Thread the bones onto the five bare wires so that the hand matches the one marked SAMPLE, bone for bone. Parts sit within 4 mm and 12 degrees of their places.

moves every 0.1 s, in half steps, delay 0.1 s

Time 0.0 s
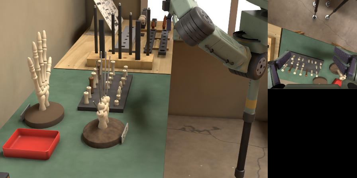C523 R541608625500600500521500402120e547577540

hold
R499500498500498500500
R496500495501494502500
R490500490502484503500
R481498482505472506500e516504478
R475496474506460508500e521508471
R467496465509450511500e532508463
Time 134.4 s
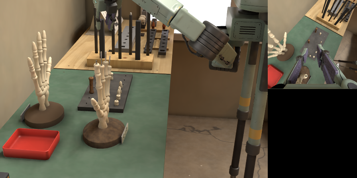C523 R474588591485582555591491540028e556585529

R502534610497512502500
R504536606495512504500
R505542603495510504500
R502548600497510502500e446520525
R502554597497510502500e440530527
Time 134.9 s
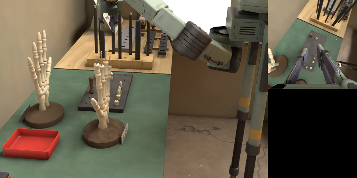C523 R476598620488585552595494531028e545587534

R502560593497510502500
R503566589495510504500
R503572582495510504500
R502580577497508502500
R503586569497508502500
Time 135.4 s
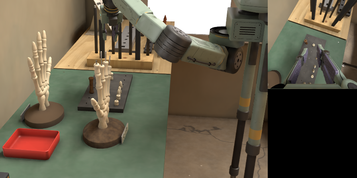C523 R476616644491587549598497522028e531592542

R502592557497508502500
R501598547497508502500
R500602536497506502500
R501598524498506501500
R500586513498504501500
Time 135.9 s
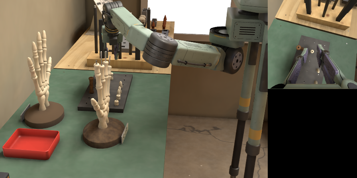C523 R477641657493588547599500515028e522599548

R499570506
R501544502
R502520499500500500500
hold
hold
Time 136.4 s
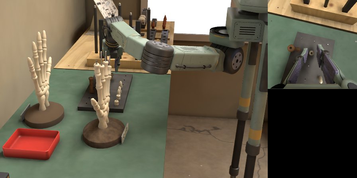C523 R477654659494588547599500514028e520605549

hold
R496516498
R494532499
R497542500
R500538500
R500526500
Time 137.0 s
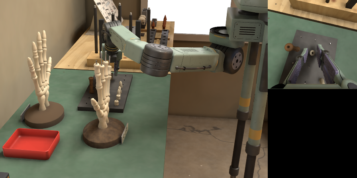C523 R476660658494588547599500513028e519608548

R500514500
hold
hold
R499500498500500500481
hold
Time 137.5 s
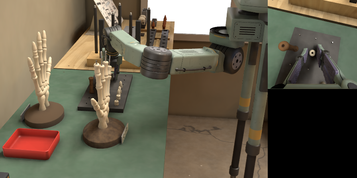C523 R476663658494588547599500513028e519610548

R500500500
hold
hold
hold
R500496500
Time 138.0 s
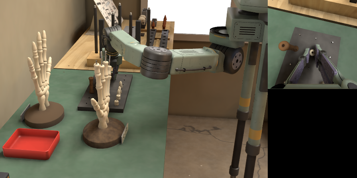C523 R476663658494588547599500513016e519610548

R500484500
R499468498
R499448493500498500500
R499430483
R497418467500496500500
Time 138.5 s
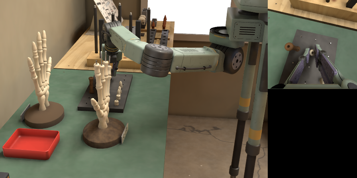C523 R476657658493588547599500514015e520607548

R495412451502492499500
R495414435502490499500
R495416425502490499500
R494424418502490499500
R493432417500490497500
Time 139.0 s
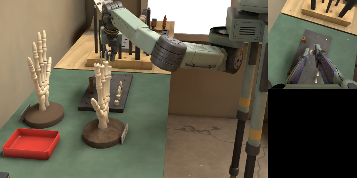C523 R475634644490588547598500521015e530599540

R494434411499490498500
R494438411500490500500
R494442408502488499500
R494444405502488499500
R493446404500488500500
